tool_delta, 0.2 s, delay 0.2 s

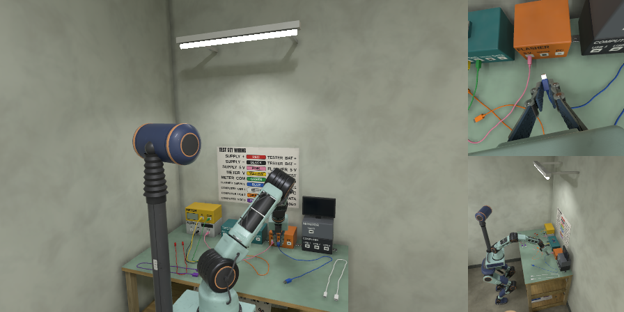R 216 688 1447, 7 89 44, 99 1 -16, 14. Base. Camera 1510, 0 15 99, 100 3 0

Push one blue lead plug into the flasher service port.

R534504545489501522486 B500500500
